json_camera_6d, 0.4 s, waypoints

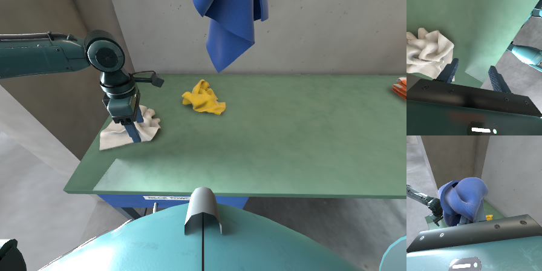R 71 -338 170, -71 -30 64, 56 -79 25, 6. L -189 -21 458, -1 67 74, 16 74 -66, 70. Base. Head 0 48. Camera 1282, 0 -67 -74
{"right": {"position": [0.071, -0.338, 0.170], "rotation": [-0.432, -0.538, -0.724, 0.561, -0.789, 0.252], "gripper": 0.006}, "left": {"position": [-0.189, -0.021, 0.458], "rotation": [0.987, -0.114, 0.109, 0.158, 0.736, -0.658], "gripper": 0.070}, "base": [0.000, 0.000, 0.000], "head": [-0.001, 0.838]}

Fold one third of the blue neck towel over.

{"right": {"position": [0.071, -0.335, 0.172], "rotation": [-0.592, -0.297, -0.749, 0.396, -0.917, 0.051], "gripper": 0.005}, "left": {"position": [-0.189, -0.022, 0.458], "rotation": [0.987, -0.114, 0.109, 0.158, 0.736, -0.658], "gripper": 0.070}, "base": [0.000, 0.000, 0.000], "head": [-0.001, 0.838]}
